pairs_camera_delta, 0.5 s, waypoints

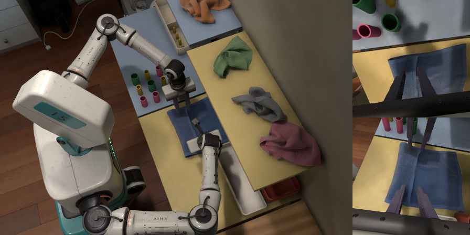R 90 89 1597, -11 0 99, 93 -36 10, 34. L 31 -36 1672, 14 57 81, 93 -36 10, 34. Base. Camera 1515, -9 -47 -88

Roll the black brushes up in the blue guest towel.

R: position x=+5 y=-19 z=-28 rotation rx=+3.3 ry=+6.5 rz=-3.5 | L: position x=+5 y=-18 z=-28 rotation rx=+3.2 ry=+6.3 rz=-3.6 | base forward=+0 left=+0 turn_left=+0.0
